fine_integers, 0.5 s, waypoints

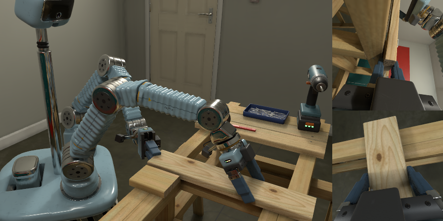R 518 -645 801, 41 -41 -82, -71 -70 0, 90. L 304 -418 794, 9 -100 0, 0 0 100, 22. Camera 104 -1249 1303, 25 89 -38, 96 -26 2
51788,-64463,80072,25811,-10753,8161,8981,30443,-41793,79399,15722,763,716,2175

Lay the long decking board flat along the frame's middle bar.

51753,-64451,79941,25829,-10757,8136,7000,30308,-41867,79128,15707,672,662,0
